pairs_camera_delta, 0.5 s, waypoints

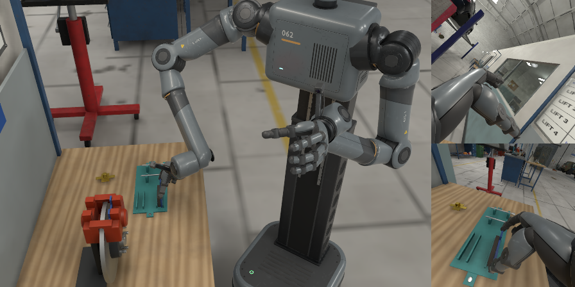R -187 148 1542, -39 76 53, 2 -57 82, 51, tips 17 -1 124, 28 90 125, 6 44 75, -13 41 66. L 133 0 888, -94 18 -30, -34 -33 88, 96, tips 17 13 122, 29 -106 123, 6 -107 125, -18 -107 121. Camera 1121, 0 -80 -60

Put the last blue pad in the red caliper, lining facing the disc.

R: position x=+0 y=+0 z=+0 grip=-22 thumb thumb_x=+0 thumb_y=+13 thumb_z=+0 index index_x=-1 index_y=-14 index_z=+0 middle middle_x=+0 middle_y=+0 middle_z=-3 ring ring_x=+0 ring_y=+0 ring_z=-3 | L: position x=+0 y=+0 z=+0
